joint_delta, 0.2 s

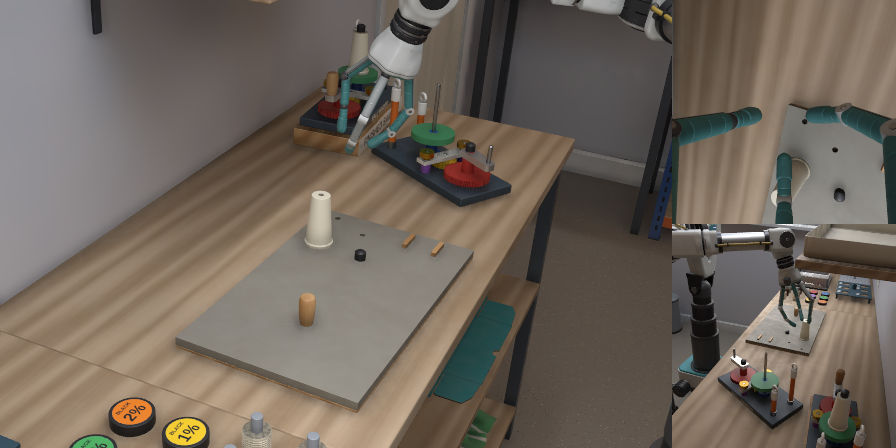R joints 103 65 -94 96 -98 76 51, 623 -335 154, 36 -1 -93, -88 31 -35, 48, tips 0 -31 200, 26 15 200, -26 16 199. Torso joints 318. Base. Camera 60 949 746, 37 -80 -47, -89 -44 6

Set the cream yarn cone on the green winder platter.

R544444434543512479597499t500501500i499500500m501500500 T497 B500500500
